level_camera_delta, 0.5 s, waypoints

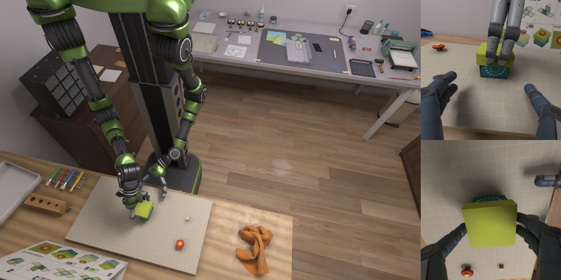R -329 1058 371, 10 99 -2, 23 0 97, 74, tips 0 -45 145, 12 46 147, -12 46 147. L -302 1086 462, -18 32 -93, -98 3 20, 113, tips 0 66 146, 12 -65 147, -12 -64 147. Base. Camera 1940, 0 81 59, 100 0 0

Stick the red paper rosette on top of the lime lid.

R477455510500500500526t500486500i500513500m500513500 L540468486544478501461t500479499i500521499m500521498 B500500500
